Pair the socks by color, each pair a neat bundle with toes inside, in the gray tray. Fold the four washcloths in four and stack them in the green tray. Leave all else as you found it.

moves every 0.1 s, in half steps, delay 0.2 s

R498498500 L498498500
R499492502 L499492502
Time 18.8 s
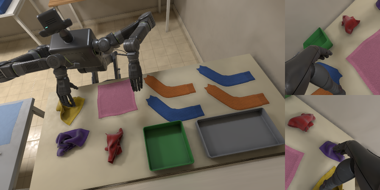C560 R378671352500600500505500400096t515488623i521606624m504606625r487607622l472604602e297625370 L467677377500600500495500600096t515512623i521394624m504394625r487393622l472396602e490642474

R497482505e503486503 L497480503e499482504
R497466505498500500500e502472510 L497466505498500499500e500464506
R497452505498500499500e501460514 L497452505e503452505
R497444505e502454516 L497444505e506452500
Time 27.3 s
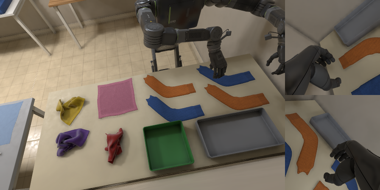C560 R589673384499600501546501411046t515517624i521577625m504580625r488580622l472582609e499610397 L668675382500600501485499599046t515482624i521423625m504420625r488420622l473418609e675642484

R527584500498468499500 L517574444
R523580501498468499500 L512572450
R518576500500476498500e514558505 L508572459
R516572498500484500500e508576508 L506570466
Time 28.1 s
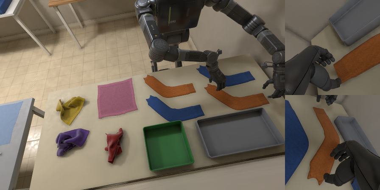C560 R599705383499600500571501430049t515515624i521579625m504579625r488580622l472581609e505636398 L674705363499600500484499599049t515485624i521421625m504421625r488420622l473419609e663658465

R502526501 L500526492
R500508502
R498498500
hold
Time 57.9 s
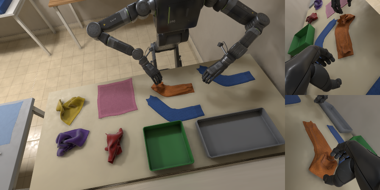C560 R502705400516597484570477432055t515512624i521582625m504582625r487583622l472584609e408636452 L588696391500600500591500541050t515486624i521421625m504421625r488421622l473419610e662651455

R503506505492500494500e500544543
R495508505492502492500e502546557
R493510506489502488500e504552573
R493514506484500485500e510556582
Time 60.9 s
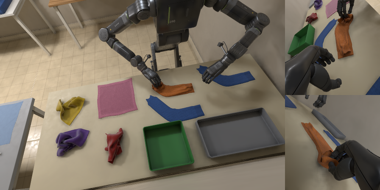C560 R503717399533588467563453438003t517546618i521562623m504566623r487569622l472571609e414664478 L588695391500600500591500541050t515486624i521421625m504421625r488421622l473419610e662651455

R503502497t500508497i499490497r500495500l500496500
R503502495t501510496i499488497m500495499l500496500
R505502497t501513494i500486495m500494498r500497499
R505502497t501515493i500485495m500493498l500498500
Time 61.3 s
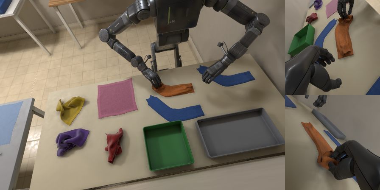C560 R503718399533588467563453438001t517546619i521561624m504562624r487561622l472563609e415665477 L588695391500600500591500541050t515486624i521421625m504421625r488421622l473419610e662651455

R503502497r500498500l501498500
R503502497t501516493i499485495m501493498r501498500
R503502497t501516492i499484494l500498500
R503502497t501517492i499483494m500493498r500498500l500498500
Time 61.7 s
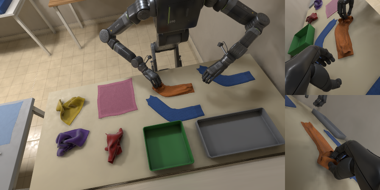C560 R504718398533588467563453438000t517546619i521561625m504560624r487558622l472560609e415665476 L588695391500600500591500541050t515486624i521421625m504421625r488421622l473419610e662651455

R501502498m500492497r500498500
R501502498r500498500l500499500
Rt501518491i498482493m501492497r500498500l500498500
Rr500498500
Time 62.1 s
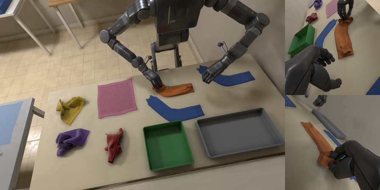C560 R505718398533588467563453438000t518546620i522561625m504559624r488556622l473558609e416666476 L588695391500600500591500541050t515486624i521421625m504421625r488421622l473419610e662651455

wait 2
Ri500481493
Rt502519491
Rm500492497
Rr500498500
Rt501520490i499480492m500491496l500499500
R501496498503500503500
R505488495508498506500i498480492l500499500
R509476494511498510500m501492497l500499500
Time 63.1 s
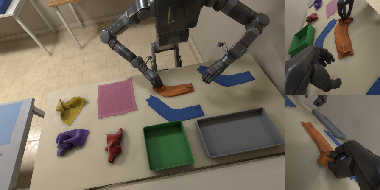C560 R505719397533588467563453438000t518547621i523561626m504557625r487554622l472555609e416666476 L588695391500600500591500541050t515486624i521421625m504421625r488421622l473419610e662651455

R510468491514496513500r500499499
R510464489515496517500i497480492
R509464487516496517500t501520490r500499500
R512468489517496518500
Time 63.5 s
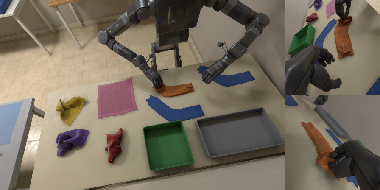C560 R506714396527593475567463436000t518547621i522561626m504556625r487553622l472554609e414663469 L588696391500600500591500541050t515486624i521421625m504421625r488421622l473419610e662651455

R513472486517494520500
R519474485520492524500t502520489i500479492
R522476480521490526500
R523478478521490526500l500499500
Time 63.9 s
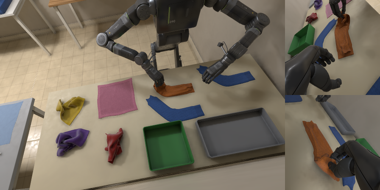C560 R508709394514598487573480435000t517547621i520561626m504556625r487552622l472554609e415660457 L588696391500600500591500541050t515486624i521421625m504421625r488421622l473419610e662651455

R523478478520490524500t501521489m500493497
R524482480520492524500r500499500
R526484479518492524500
R526490481516492525500i498479492m501493497
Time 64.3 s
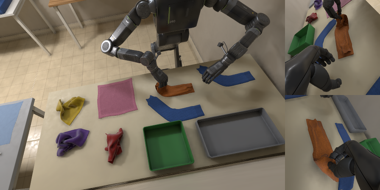C560 R512704390498600502579503439000t518547621i522561626m504555624r487552622l472553609e423664442 L588696391500600500591500541050t515486624i521421625m504421625r488421622l473419610e662651455

R525494485516490525500
R524500490516490525500
R527502491516490525500l500499500
R529504493515488525500i496479492
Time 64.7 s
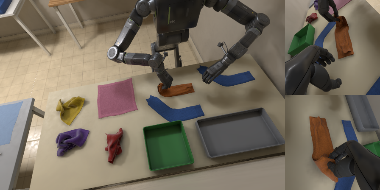C560 R516703387480597513581524446000t519547621i524560626m504554624r487551622l472553609e436667428 L588696390500600500591500541050t515486624i521421625m504421625r488421622l473419610e662651455

R529506493515488525500e562482443
R528506495515488525500t500522488r500499500e556468445
R525506494512490524500m500493497e551462448
R524506496511492520500i497478491e545464456
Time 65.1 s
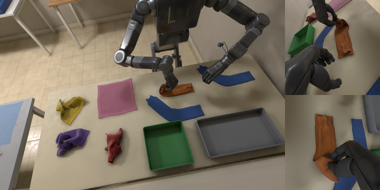C560 R521704386462590521578543456000t518546621i523560627m504554624r487551622l472552609e449666417 L588696390500600500591500541050t515486624i521421625m504421625r488421622l473419610e662651455

R518506498510494516500t501523488e537468466
R510502500507494511500e525476477
Re510488491
hold
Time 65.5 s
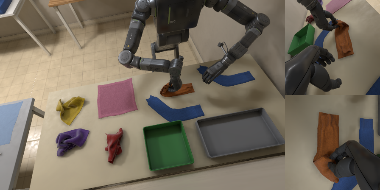C560 R525705385449582525574557464000t517546621i521560627m503553624r487550622l472552609e458658408 L588696390499600500591500541050t515486624i521421625m504421625r488421622l473419610e662651455

Rl500499500
hold
R500498502r500499500
R506502500500500502500
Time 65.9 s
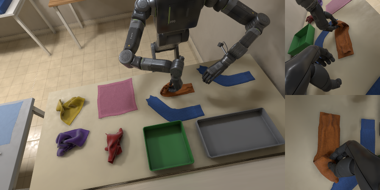C560 R525705385448582525574558465000t517547622i521560627m503553624r487550622l472552609e459657407 L588696390499600500591500541050t515486624i521421625m504421625r488421622l473419610e662651456

R515504501501498506500e522492488
R523508501502496508500e533486482
R527510500504496509500e538482480
R525514500505496511500e542480479
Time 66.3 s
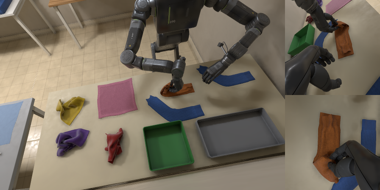C560 R526706385446581525573559466000t517547622i521560627m503553624r487549622l472551609e461657406 L588696390499600500591500541050t515486624i521421625m504421625r488421622l473419610e662651456

R523512501505494511500e542474479
R519514501502496510500e535478483
R517514502501496506500e532482488
R513518503501498506500e527484491
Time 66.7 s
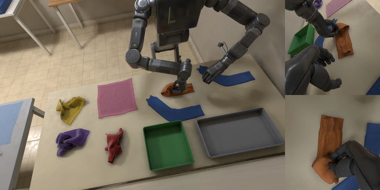C560 R532709385439575526569566471000t517547622i521560627m503553624r487549622l472551609e469652402 L588696390499600500591500541050t515486624i521421625m504421625r488421622l473419610e662651455

R513518501501498504500e526482489
R509518502503498503500e524484490
R506512500503498503500e519486493
R502506501500500502500e512490497
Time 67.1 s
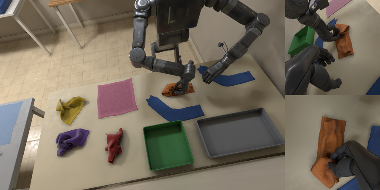C560 R535713385436572526567569473000t517547622i521560627m503553624r487549622l472551609e475649399 L588696391499600500591500541050t515486624i521421625m504421625r488421622l473419610e662651456

hold
hold
hold
R498498500
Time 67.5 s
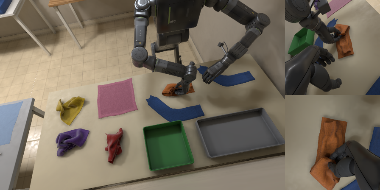C560 R536714385434571526566571473000t517547622i521560627m503553624r487549622l472551609e478647398 L588696390499600500591501541050t515486624i521421625m504421625r488421622l473419610e662651456

hold
Rr500501500
Rt500513493i500485494m501499498r500505500l500505501
Rt499493501i500499498m501509501r500510500l499513501
Rt498479503i500509499m501512501r500521501l500518500
Rt497476503i499510499m500514501r500516500l501511499
Rt498482502i500509500m500510500r500508499l501507499
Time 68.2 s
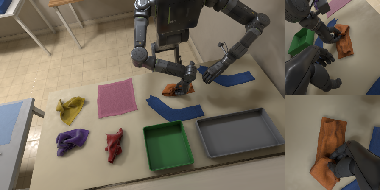C560 R536714384435571526566570473000t518546621i522560626m504556624r487554622l472557610e478647398 L588696390499600500591501541050t515486624i521421625m504421625r488421622l473419610e662651456

Rt499493500m500505500r500502499l501505499
Rt500499500i500501500r500501500l500504500
hold
Rt500501500
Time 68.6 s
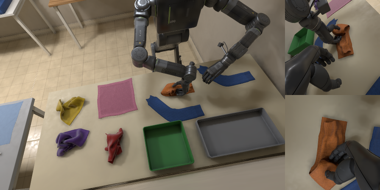C560 R536714384435571526566570473032t515523624i521570625m504570625r487569621l472571609e478647398 L588696390499600500591501541050t515486624i521421625m504421625r488421622l473419610e662651456

hold
hold
hold
R496496501
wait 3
R502496501
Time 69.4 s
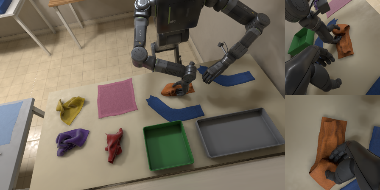C560 R535714384435571526566570473031t515524624i521570625m504570625r487570622l472573609e478646398 L588696390499600500591501541050t515486624i521421625m504421625r488421622l473419610e662651456

R504494501
R510492498
R516490496e519486493
R519488495e523482492
R520486497t500497500i500503500m500503500r500504500l500503500e521482495
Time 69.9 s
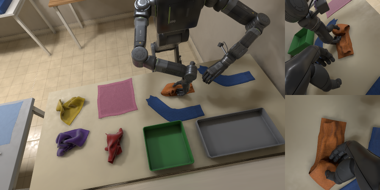C560 R537713384435571526566570473031t515524624i521570625m504570625r487570622l472573609e479646398 L588696390499600500591501541050t515486624i521421625m504421625r488421622l473419610e662651456

R514484499499502496500t500495500i500505500m500505500r500505500l500505500
R512480499496502493500
R508474498495504487500r500502500
R506466499494506485500
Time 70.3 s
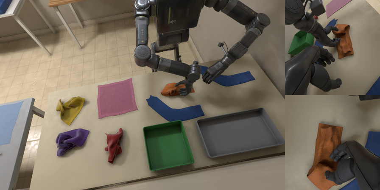C560 R541711383435571526566570473037t515521624i521573625m504573625r487574622l472576609e482643397 L588696390499600500591501541050t515486624i521421625m504421625r488421622l473419610e662651456

R504462499494506485500
R504462501495506487500
R504468501495504489500
R502474501496504493500
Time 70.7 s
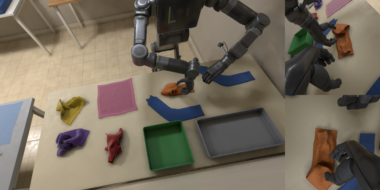C560 R543705383443578526571563468041t515519624i521575625m504575625r487575622l472578609e478641397 L588696390499600500591501541050t515486624i521421625m504421625r488421622l473419610e662651456

R500484502
R498492500500502498500
hold
hold
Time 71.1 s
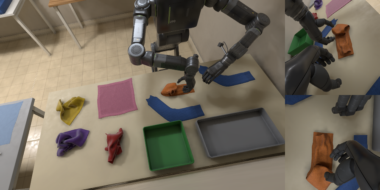C560 R544700383448582525574558465041t515519624i521575625m504575625r487575622l472578609e475639397 L588696390499600500591501541050t515486624i521421625m504421625r488421622l473419610e662651456

hold
hold
R482494502497500497500 L488502503500502498500t500496500i500502500m500502500r500503500l500501500
R466488502496502491500 L478504501500506498500t500495500i500505500m500505500r500505500l500503500
R449482500492504485500 L466508502500510500500
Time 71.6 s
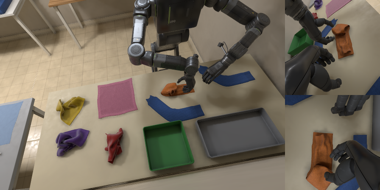C560 R544700382448582525574557464041t515519624i521575625m504575625r487575622l472578609e475639397 L588696390499600500591501541050t515486624i521421625m504421625r488421622l473419610e662651456

R440480500492504483500 L461508501500512500500t500493499m500501500l500503500
R433478502489504482500 L456512505500514500500t500499500m500501500l500500499
R428476501489506480500 L455512503498514499500t500494500i500503500m500502500l500501500
R424476500489506480500 L455516503498514499500t501486498i500508499m500505499l500501500
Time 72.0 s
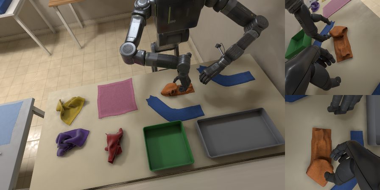C560 R536698382456587522577549461041t515519624i521575625m504575625r487575622l472578609e462638399 L583697391500600500593500536040t515480624i521426625m504425625r488425622l473422610e659653452

R424476500491506480500 L457516502500514500500t500502500i500499500m499500500
R426480502491504480500 L462516503500516500500t499507501
R429482503489506482500 L467516502500514500500m500498501
R431486503490506484500 L473518500
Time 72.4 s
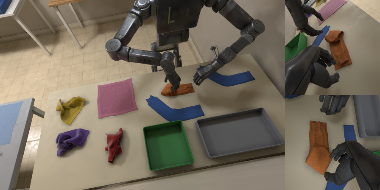C560 R521694382469594516582535454041t515519624i521575625m504575625r487575622l472578609e442636408 L574701391500600500597500526027t516471623i521431625m504428625r488425622l473423609e654656447

R435486502490506486500 L478520501500504500500
R451492504493502489500e455476544 L484516502
R470494503497502495500e475462523 L490510502
R484496502499502496500e486452510 L496506501
